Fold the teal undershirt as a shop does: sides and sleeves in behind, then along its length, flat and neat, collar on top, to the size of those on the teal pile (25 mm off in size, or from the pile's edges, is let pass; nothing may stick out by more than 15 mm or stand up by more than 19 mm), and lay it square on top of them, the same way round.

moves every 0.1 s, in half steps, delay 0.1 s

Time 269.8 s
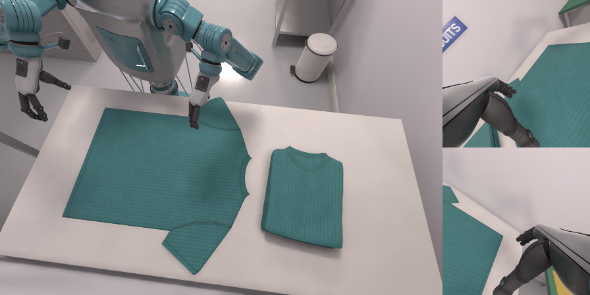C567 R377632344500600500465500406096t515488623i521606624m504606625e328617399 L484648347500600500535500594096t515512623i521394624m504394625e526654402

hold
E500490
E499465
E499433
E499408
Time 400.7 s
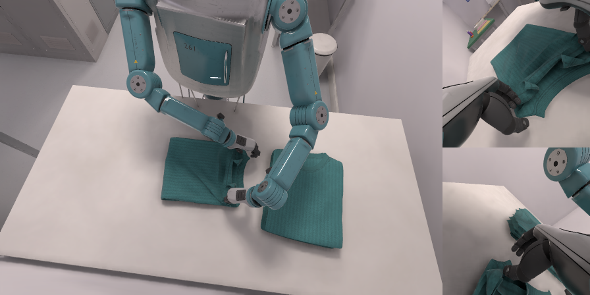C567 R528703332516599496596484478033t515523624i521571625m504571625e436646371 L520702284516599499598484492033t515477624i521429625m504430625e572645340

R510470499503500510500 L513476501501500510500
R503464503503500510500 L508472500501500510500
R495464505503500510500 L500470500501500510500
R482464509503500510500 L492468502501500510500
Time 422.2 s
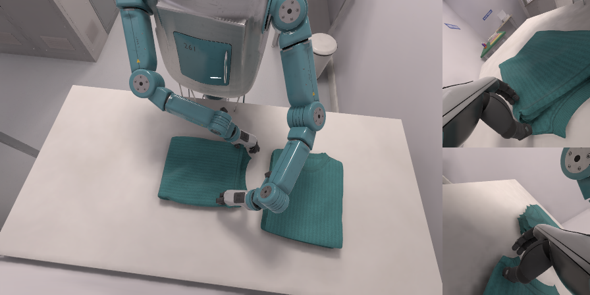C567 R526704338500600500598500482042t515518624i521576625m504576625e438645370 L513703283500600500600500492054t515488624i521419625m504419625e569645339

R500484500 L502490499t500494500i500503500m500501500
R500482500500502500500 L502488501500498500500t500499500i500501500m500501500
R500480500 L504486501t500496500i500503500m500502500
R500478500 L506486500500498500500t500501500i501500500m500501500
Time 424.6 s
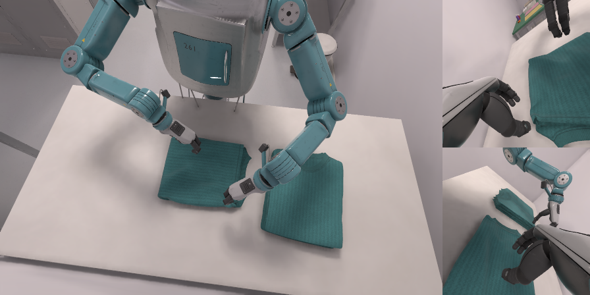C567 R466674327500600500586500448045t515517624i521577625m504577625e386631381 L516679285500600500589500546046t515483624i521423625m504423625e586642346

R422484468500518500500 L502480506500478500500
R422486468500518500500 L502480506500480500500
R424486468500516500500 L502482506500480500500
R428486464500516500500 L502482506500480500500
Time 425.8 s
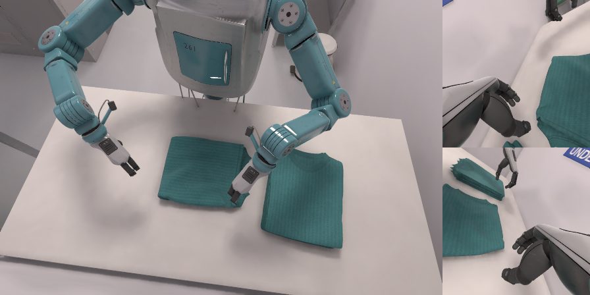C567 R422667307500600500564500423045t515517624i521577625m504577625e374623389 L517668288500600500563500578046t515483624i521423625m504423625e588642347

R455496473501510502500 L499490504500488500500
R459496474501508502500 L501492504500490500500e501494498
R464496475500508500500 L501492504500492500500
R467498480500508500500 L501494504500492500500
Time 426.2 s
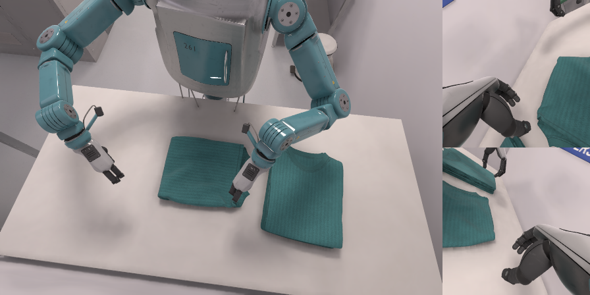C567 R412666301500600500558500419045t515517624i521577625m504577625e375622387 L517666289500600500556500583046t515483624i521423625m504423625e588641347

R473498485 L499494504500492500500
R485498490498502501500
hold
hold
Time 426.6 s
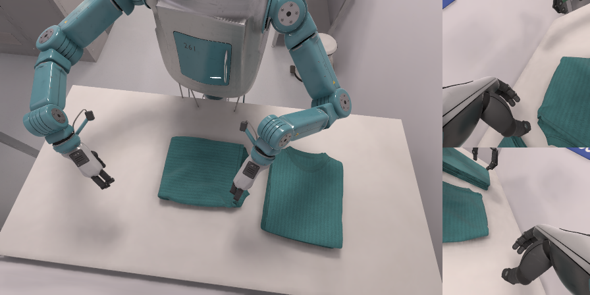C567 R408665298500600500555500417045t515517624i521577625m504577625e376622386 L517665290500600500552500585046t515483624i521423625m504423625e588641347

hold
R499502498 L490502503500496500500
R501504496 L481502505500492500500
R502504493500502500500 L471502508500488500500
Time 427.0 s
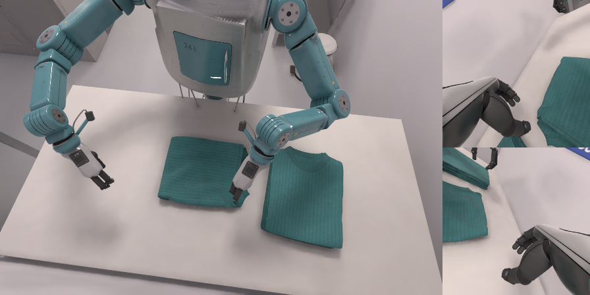C567 R408666298500600500555500417045t515517624i521577625m504577625e376622386 L515665290500600500550500587046t515483624i521423625m504423625e586642346

R502504491 L466504512500484500500
R504504491 L458506514500482500500
R503506489 L454504515500480500500
R502506487 L451504516500476500500
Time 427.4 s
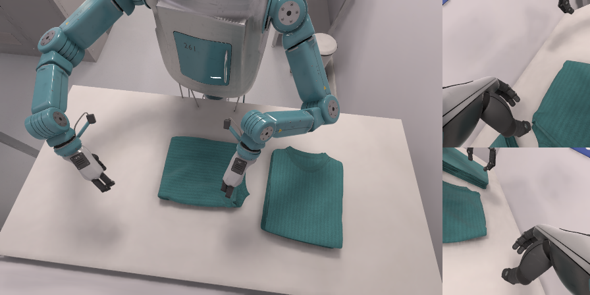C567 R408667296500600500555500416045t515517624i521577625m504577625e377622384 L507666293500600500538500592046t515483624i521423625m504423625e578646344

R504506486 L445506518500476500500
R504506486e509494487 L441508519500474500500
R504508484 L439508519500472500500
R504506484500502500500 L438508522500472500500
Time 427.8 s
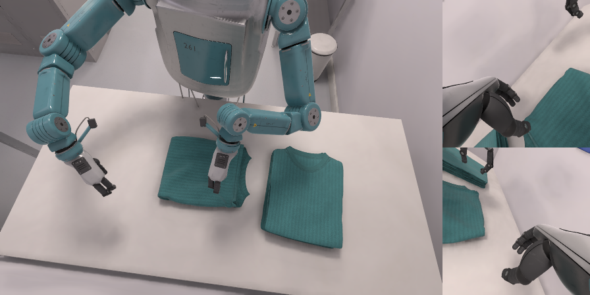C567 R409668293500600500555500416045t515517624i521577625m504577625e380622382 L495668298500600500519500598046t515483624i521423625m504423625e563650342

R504508484 L435506521500472500500
R504508484 L435506521500470500500
R504508484 L435508521499470498500
R504508484 L436508522499472498500
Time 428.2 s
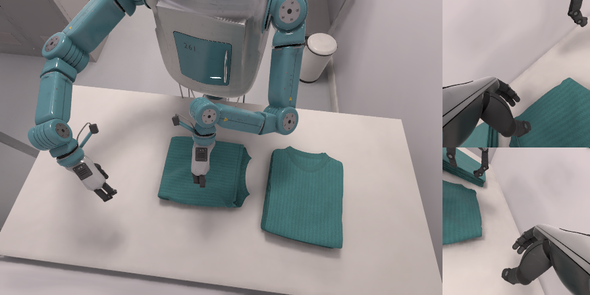C567 R410670289500600500554500416045t515517624i521577625m504577625e383622379 L481670302500600500497500600046t515483624i521423625m504423625e544652342

R504506484 L436506522498474501500e429486493
R504506484 L439506519499476502500e458438454
R504506484500502500500 L447508517500476500500e468410438
R502506487 L456508513502476499500e460418455
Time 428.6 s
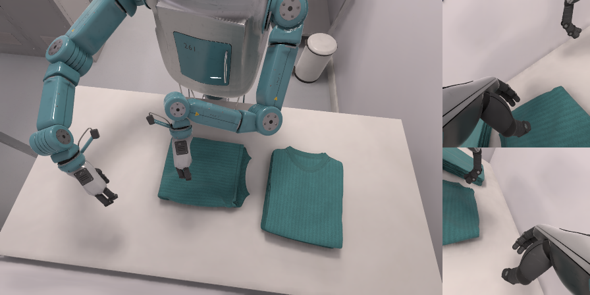C567 R411671287500600500554500416045t515517624i521577625m504577625e385622376 L469671306500600499481501598046t515484624i521423625m504423625e535647338

R503506489 L456506515501478502500e450442477
R504506491 L458502514501480502500e450460491
R504504491 L462502513500482500500e452470501
R502502491 L470502511500486500500e460478505
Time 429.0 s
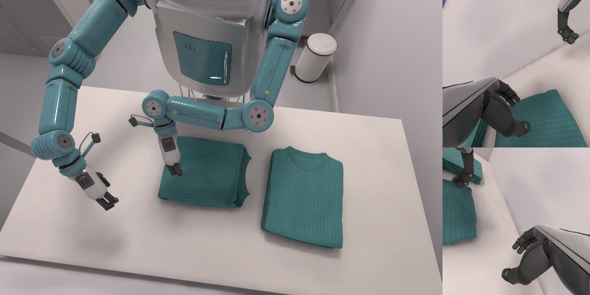C567 R411673284500600500553500415045t515517624i521577625m504577625e389622374 L459672310500600500464500593046t515484624i521423625m504423625e522632332

R500502494 L476502509500490500500e470484504
L485502504501494502500
hold
hold
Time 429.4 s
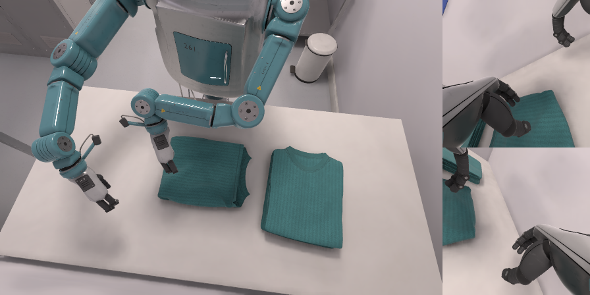C567 R411673283500600500553500415045t515517624i521577625m504577625e390622373 L456673311500600500459500591046t515484624i521423625m504423625e518630333

hold
B500499502
B499497509
B497494519
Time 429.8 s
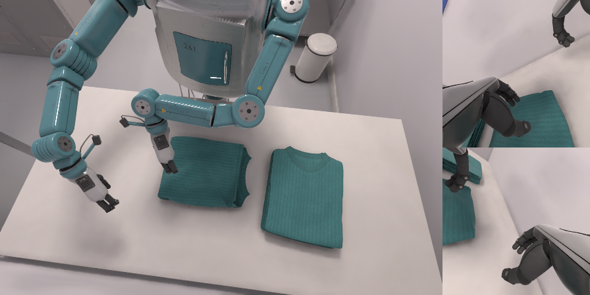C567 R412673282500600500554500416045t515517624i521577625m504577625e390622372 L456673311500600500458500591046t515484624i521423625m504423625e519630334

B496490529
B495486539
B493483548
B492480556
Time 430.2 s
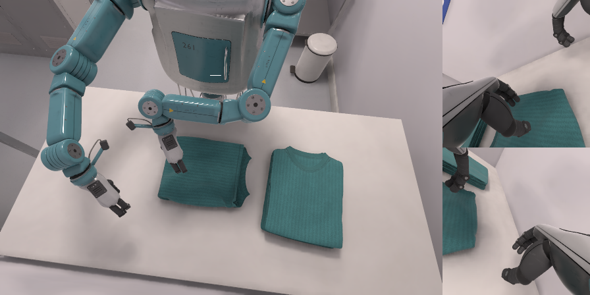C567 R425673278500600500563500423045t515517624i521577625m504577625e392622364 L465673311500600500448500585046t515484624i521423625m504423625e524630341

B492478563
B492476569
B491474574
B491473577
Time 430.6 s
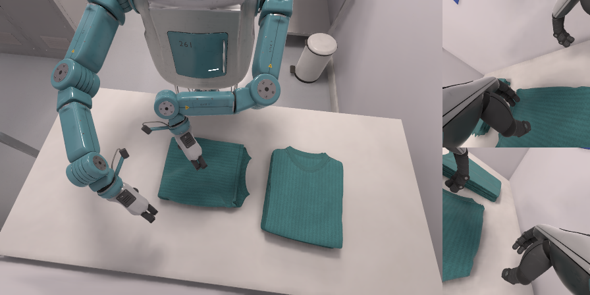C567 R448673273500600500578500438045t515517624i521577625m504577625e398622351 L480673314500600500431500573046t515484624i521423625m504423625e532630355

B490473578
B490473578
B491473577
B491474575
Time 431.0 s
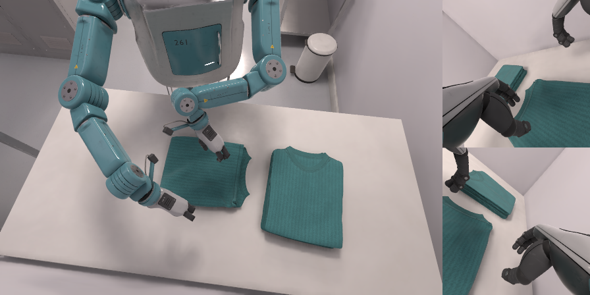C567 R475673274500600500591500458045t515517624i521577625m504577625e408622337 L497673321500600500416500554046t515484624i521423625m504423625e537630374

B491475571
B492477565
B493480558
B494483551
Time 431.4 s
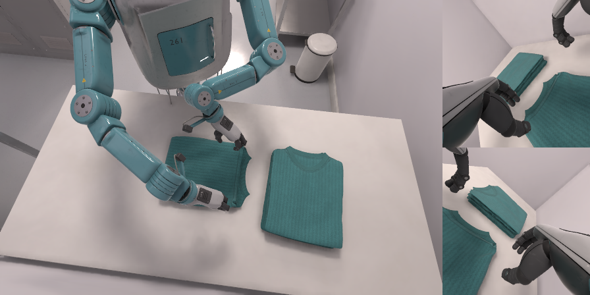C567 R497673279500600500597500477045t515517624i521577625m504577625e419622327 L509673330500600500407500536046t515484624i521423625m504423625e538630390

B494485542
B495489533
B497492523
B498496513
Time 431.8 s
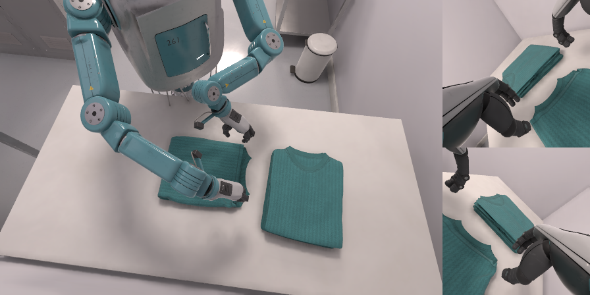C567 R508673283500600500599500487045t515517624i521577625m504577625e424622324 L515673335500600500404500527046t515484624i521423625m504423625e537630397

hold
hold
hold
hold
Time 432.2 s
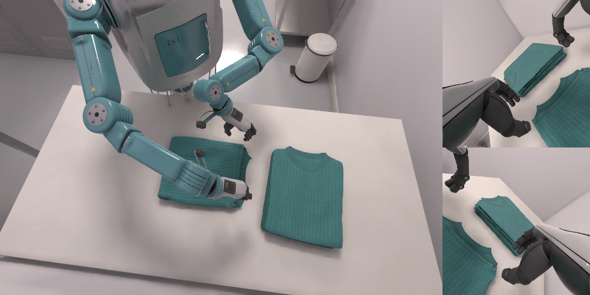C567 R510673284500600500599500489045t515517624i521577625m504577625e426622323 L516673336500600500403500525046t515484624i521423625m504423625e537630399

hold
R500510500e503522502 L500510500e501508498
R500528500e505554506 L500528500e505524496
R502546501e507574507 L501544498e510534493
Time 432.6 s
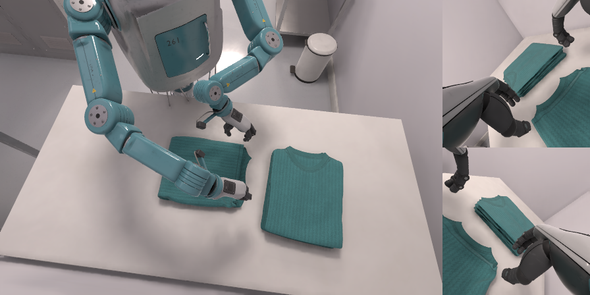C567 R510676284500600500599500489045t515517624i521577625m504577625e426627324 L515675336500600500403500525046t515484624i521423625m504423625e538632398

R501554498e508578506 L501552498e511534491
R501550498500500500500e507570505 L501548498e513532489
R500542500e504564501 L500542500e513530489
R500534500e503562500 L500536500e514528488
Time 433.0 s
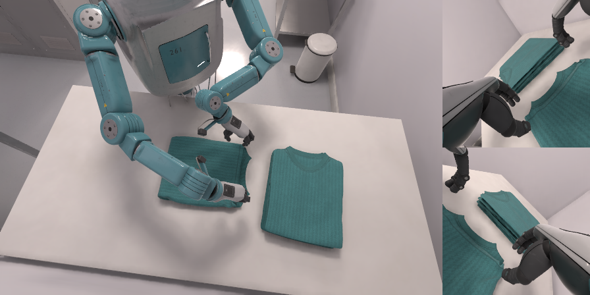C567 R510686284500600501599500489045t515517624i521577625m504577625e428643325 L516686336500600500403500525046t515484624i521423625m504423625e540640396

R500524500e502560497 L499526502e514526488
R499508502e503540500 L500508503e511514491
hold
R500496500
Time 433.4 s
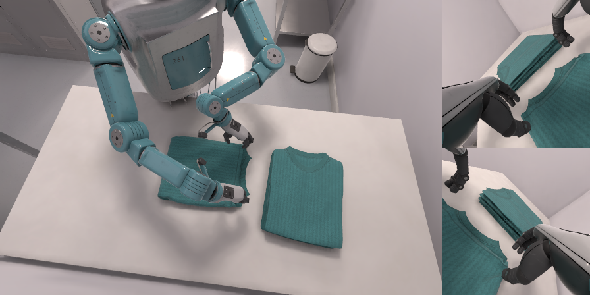C567 R510689284500600500599500489045t515517624i521577625m504577625e428651325 L516689336500600499403500525046t515484624i521423625m504423625e542643394

hold
hold
R502508501 L501508498
R503512502 L504512498e503494500
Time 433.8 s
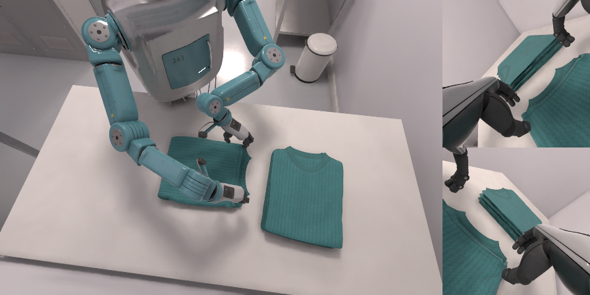C567 R510689284500600500599500489045t515517624i521577625m504577625e428651325 L516689336500600500403500525046t515484624i521423625m504423625e542643394

R505516503 L507516500e506490499
R508520503 L510518500500498500500e507492500
R507526505 L509524501e506494499
R505528503 L508526499500498500500e504492498
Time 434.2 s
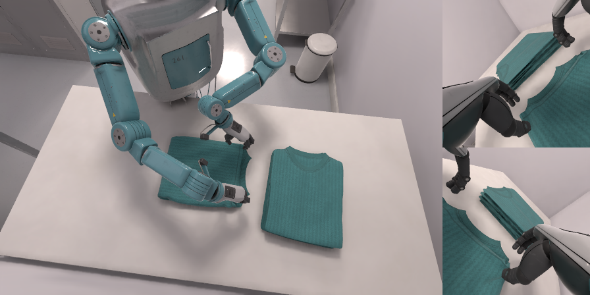C567 R511694285500600501599500489045t515517624i521577625m504577625e429653326 L517693336500600500403500525046t515484624i521423625m504423625e543641394

R506528502 L508530499500498500500e500498500
R506530502498502499500 L507532500500498500500
R505532503 L506534502
R503534502 L504534501500498500500
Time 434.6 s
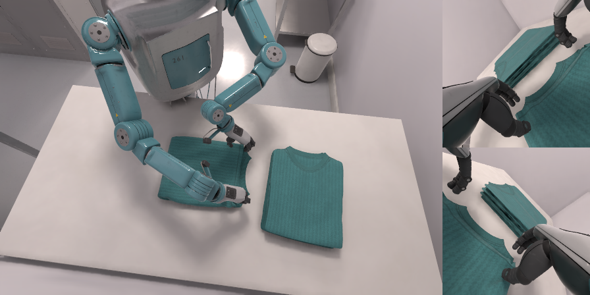C567 R512700285501600500599499488045t515517624i521577625m504577625e430655328 L519700336500600500403500523046t515484624i521423625m504423625e543642395

R502532501499500502500 L503532500
R502530501 L500530500
R502526501 L501528498
R502522501 L501526498
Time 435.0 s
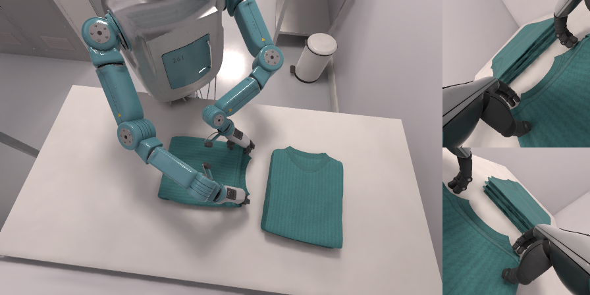C567 R513706286500600500599500488045t515517624i521577625m504577625e432656329 L519707336500600500403500523046t515484624i521423625m504423625e542646396

R500520500 L500522500
R500516500 L500516500
hold
hold
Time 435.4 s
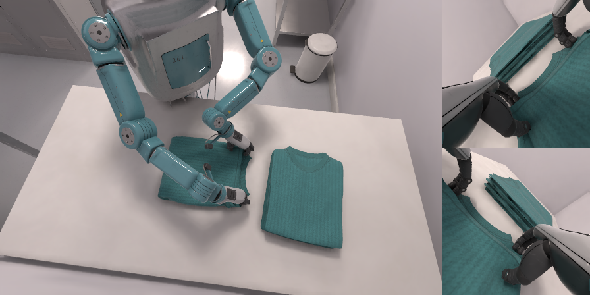C567 R513708286500600499599500488046t514516624i521577625m504577625e433656330 L519709336500600500403500523046t515483624i521423625m504423625e541647396

hold
R500512500502500504500 L502510501500500503500
R500512500503500507500 L503510500503500507500
R500512500501500508500 L503512500503500507500t501501500
R500510500501500508500 L502512501503500507500
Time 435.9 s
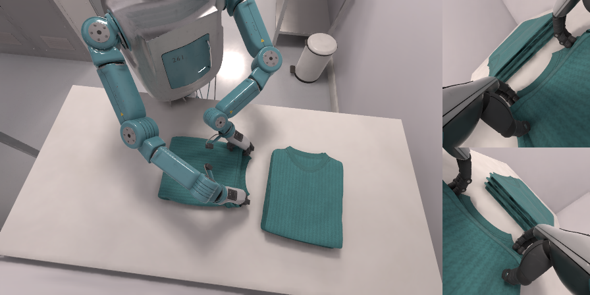C567 R513709286496600500599504488046t514516624i521577625m504577625e435655330 L519709336496600501403496523046t514483624i521423625m504423625e542647397

R498510499501500506500t502501500 L502510501
Rt502501501 Lt502501501
hold
Lt502501501
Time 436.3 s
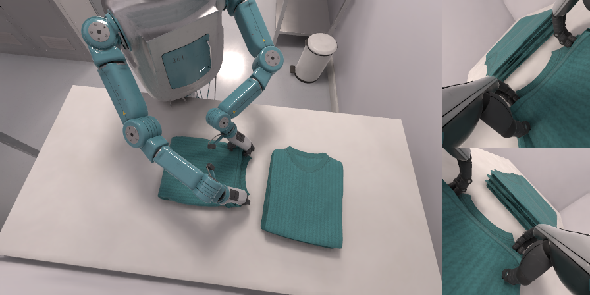C567 R513709286493600501599507488046t515517625i521577625m504577625e437654330 L519710336493600501403493523046t515483624i521423625m504423625e543647397

hold
Rt501503500i500498500m500498500 Lt501498500i500502500m500502500
R496510502t500505499i500496500m500495500 L497508500t500495500i500504500m500504500
R494510501i500496500 L494510501i500504500
R492510501t501505500i500496500m500495500 L493510503i500504500m500504500
R492510501i500496500m500495500 L493510503t501496500i500504500m500504500
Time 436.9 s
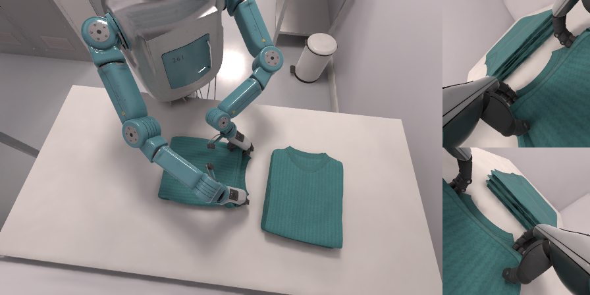C567 R512709286492600501599508488039t514519624i521574625m504573625e436654329 L518710336493600501403493523039t514480624i521426625m504426625e542647397

R490510500i500496500m500495500 L493510503t501496500i500504500m500504500
R490510500t501504500i500496500m500495500 L493510503i500504500m500504500
R490510500t501504500i500496500m500495500 L493510503t501497500i500504500m500504500
R490512500t501504500i500496500m500495500 L492510501i500504500m500504500
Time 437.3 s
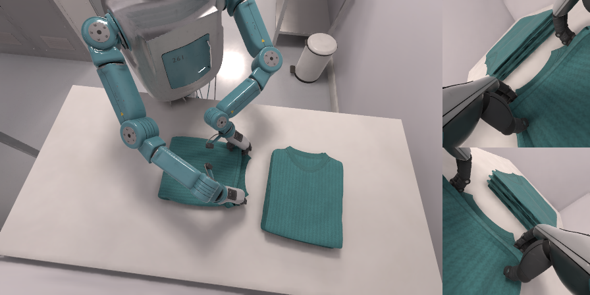C567 R511709286493600500599507488029t514524624i521569625m504567625e434655329 L517709336493600501403493523030t514476624i521431625m504431625e542648397

R490512500t501503500i500496500m500495500 L492510501t501498500i500504500m500504500
R490512500t501503500i500496500m500495500 L493510503t501498501i500504500m500504500
Rt501503500i500496500m500494499 L496510502i500504500m500504500
Ri500496500m500494499 Lt501499501i500505500m500504500
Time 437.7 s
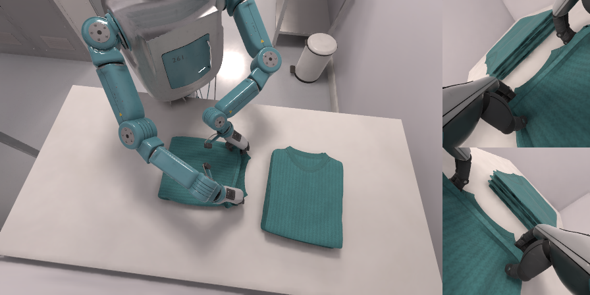C567 R510709286493600500599507488020t514528624i521564625m504563626e432656329 L516709337493600501403493523021t515471624i521435625m504436625e541648396

Rt501503501i500496500m500494500 Lt500498501i500505500m500505500
Ri500495500m500495500 Lt500497501i500505500m500505500
Rt501504500i500495500m500494499 Lt500497500i500506500m500505500
Rt501506500i500495500m500493499 Lt501495500i500507500m500505500
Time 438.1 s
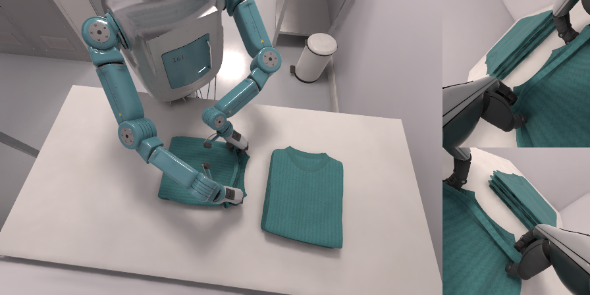C567 R509708286493600500599507488015t514529625i521560626m504558626e432656329 L516709337493600501403493523015t514469625i521439626m504440626e541648396

Rt501502500i500494500m500493499 Lt501499500i500508500m500506500
Ri500494500m500493499 Li500509499m500506500
Ri500493500m501492499 Li500511498m500507499
Ri500492499m501497499 Li500506498m500508498
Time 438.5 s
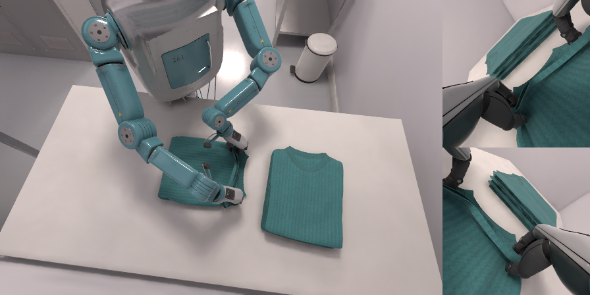C567 R509708286493600500599507488011t514529625i521556626m503554627e432656329 L516709337493600501403493523012t515470625i521443627m504444627e541648396

Rt501504499m501497498 Lm500508499
Rt502517496i499490496m500493496 Lt500495499i500505499m500502499
Rt504528491i498484493m500489495 Lt501485496i499511496m501503497
Rt505535486i498480490m501487493 Lt503475491i498519492m501507495
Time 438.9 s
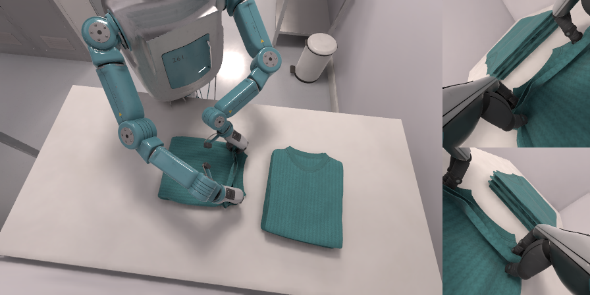C567 R510708286493600500599507488008t514528625i521550626m504552626e432656329 L516709337493600501403493522008t515471625i521446626m504449626e541648396

Rt505535486m502487493 Lt504467487i497523489m501510494
L500512500t504469487i498520490
hold
R495510497 L500508500m500510495
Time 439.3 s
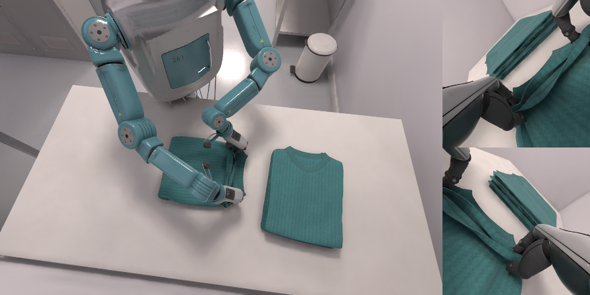C567 R509708286493600501599507488004t513531624i521549625m506552626e432656329 L515709337493600501403493523002t515467624i521452625m505449625e541648396

R494504498 L499502502501500498500i498520490e498494496
R491494499500500497500 L497494500501500496500e499490494
R490486500501500496500 L494486501t504469487m500511494
R490478500501500496500 L492478501501500496500
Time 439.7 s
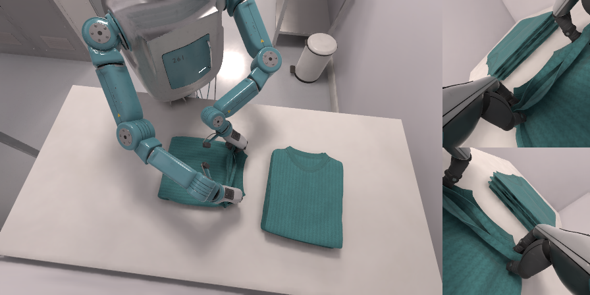C567 R508707286494600501599506488004t513532624i521550625m506552626e430657329 L515708337495600501403495523001t515467624i521452625m504450625e541646395

R490472500499500494500 L492470501499500494500
R492470501499500494500 L492470501m503511495
R493472500499500494500 L492472501498500496500t504469487i497521489
R494476501501500496500 L493476500499500494500
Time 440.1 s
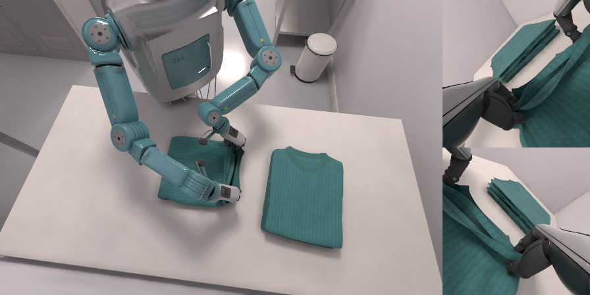C567 R507701286498600500599502488003t513532624i521549625m506552627e425657328 L513701337498600500403498523001t515467624i521452625m507450626e540644394

R493482500 L493480500
R496488499501500498500 L497488500
L499496502
hold
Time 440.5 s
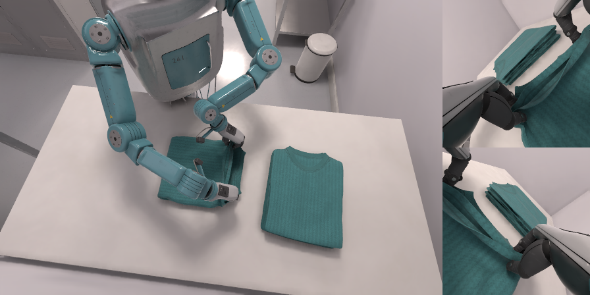C567 R506698286500600500599500488003t513532624i521549625m506552627e424657327 L512698337500600500403500523001t515467624i522452625m508450626e540643393

L500500500
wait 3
R494490501 L494492501
R487480501 L489484502
R482472502498502499500 L484474501500502500500
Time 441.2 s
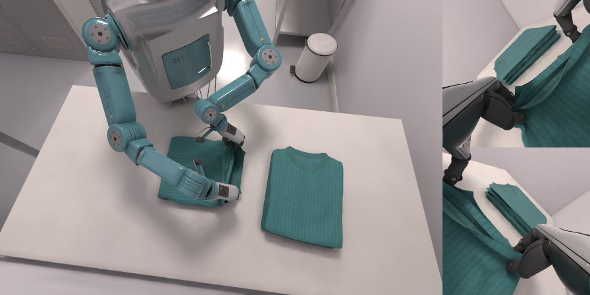C567 R506697287500600500599500488003t513532624i521549625m506552627e423657327 L512698337500600500403500523001t515467624i522452625m508450626e540643393

R479468502 L480470501e493480490
R474462501500502500500 L477464501500502500500e493468485
R469456502502502501500 L476460503e493460483
R467454501502504501500 L474456501500502500500e492454484
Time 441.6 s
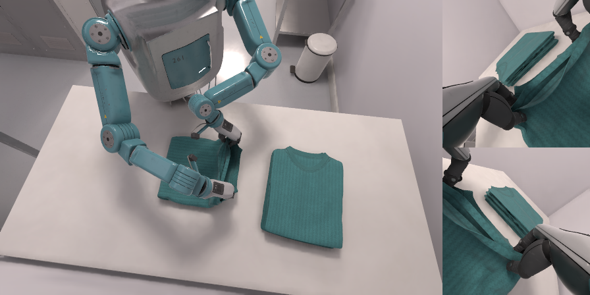C567 R500689287500600499599500486003t513532624i521549625m506552627e416656325 L508690338500600500403500524001t515467624i522452625m508450626e538636390

R466452503 L473452500500504500500e489450485
R465450505500504500500 L473450503500504500500e489448485
R463450503500506500500 L474450501503504500500e488448486
R462450502500508500500 L476450500503506500500e486446488
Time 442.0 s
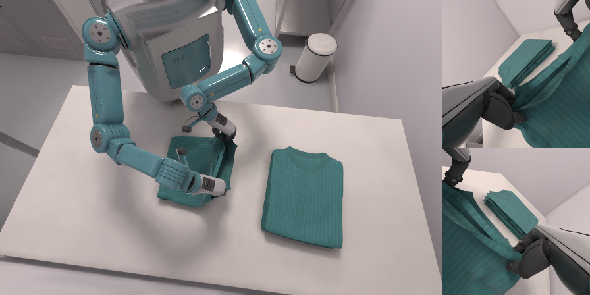C567 R494680288500600500599500484003t513532624i521549625m506552627e411654324 L503681338500600500403500526001t515467624i522452625m508450626e536628388

R462452502500510500500 L476450500500508500500e489444492
R463456503502510501500 L476452500500510500500e489444495
R464456502502508501500 L478454499500510500500e486446495
R467460501500508500500 L481458499500508500500e490458497
